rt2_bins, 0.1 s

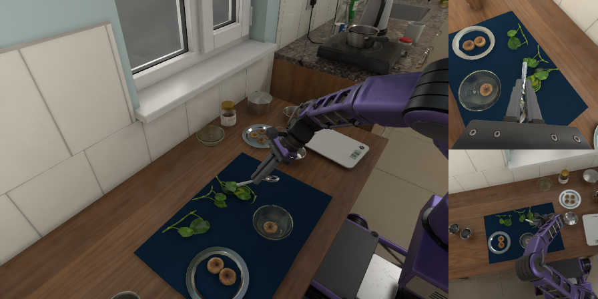R 505 150 112, 35 48 -81, 81 -58 1, 7. Camera 234 635 700, 47 -59 -66, -78 -63 0

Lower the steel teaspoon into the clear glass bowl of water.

0 117 140 127 133 125 125 241
